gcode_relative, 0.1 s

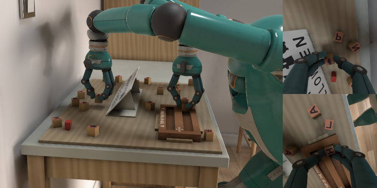R 325 47 52, -2 2 -100, -88 48 2, 17, tips 0 -18 145, 12 17 147, -12 14 146. L 595 -37 48, 1 0 -100, 89 -45 1, 17, tips 0 17 145, 12 -16 146, -12 -19 147. Base. Camera 559 1097 382, -9 -96 -28, -100 8 3

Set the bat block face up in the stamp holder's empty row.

T1 G91 G1 X0.0 Y0.0 Z0.0 A0.0 B0.0 C0.0 S2.1
T2 G91 G1 X0.0 Y0.0 Z0.0 A0.0 B0.0 C0.0 S2.7
